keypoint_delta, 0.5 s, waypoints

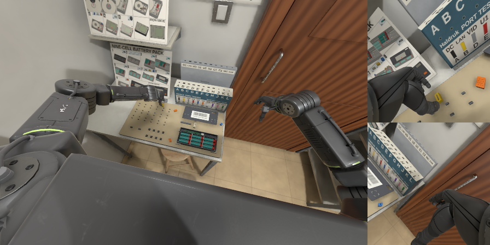R 356 480 340, 0 100 0, 7 0 100, 81, tips 13 -10 103, 18 89 104, 3 89 105, -11 90 102, -24 88 86. L -145 641 527, 0 100 0, -15 0 -99, 21, tips 12 -16 104, 13 -63 105, 5 -37 62, -8 -34 55, -18 -33 50. Base. Head 12 60. Camera 695, 0 87 50, 100 0 0

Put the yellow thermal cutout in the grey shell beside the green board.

R500500500 L501514499500500507498500494t500495500i500505500m500500500r500500499l500500500 B500500500
